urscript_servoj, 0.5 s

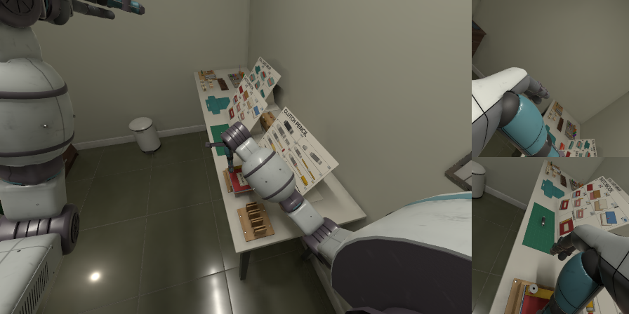R joints 25 21 -17 112 2 -94 41, 651 -232 138, 0 1 -100, 92 -38 0, 119, tips 22 -13 152, 34 130 153, 9 130 155. L joints 63 13 -18 118 26 -89 98, 716 17 692, 47 -83 -30, -86 -51 4, 119, tips 21 14 152, 30 -130 154, 6 -130 154. Torso joints 568. Base. Head -22 46. Camera 102 -32 749, 64 -26 -72, -38 -93 0
servoj([0.4358, 0.3608, -0.2988, 1.9529, 0.0279, -1.6438, 0.7143]) # right
rq_move(0) # right
set_thumb([0.022, -0.013, 0.152]) # right
set_index([0.034, 0.130, 0.153]) # right
set_middle([0.009, 0.130, 0.155]) # right
servoj([1.0966, 0.2343, -0.3167, 2.0643, 0.4530, -1.5551, 1.7181]) # left
rq_move(0) # left
set_thumb([0.021, 0.014, 0.152]) # left
set_index([0.030, -0.130, 0.154]) # left
set_middle([0.006, -0.130, 0.154]) # left
set_torso([0.568])
set_base([0.000, 0.000, 0.0000])
set_head([-0.3864, 0.8032])

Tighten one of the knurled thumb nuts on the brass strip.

servoj([0.4365, 0.3603, -0.2999, 1.9514, 0.0270, -1.6439, 0.7143]) # right
set_thumb([0.021, -0.013, 0.152]) # right
set_middle([0.009, 0.131, 0.155]) # right
servoj([1.0957, 0.2349, -0.3159, 2.0631, 0.4539, -1.5539, 1.7173]) # left
set_base([0.021, 0.052, -0.0884])
set_head([-0.3875, 0.8033])
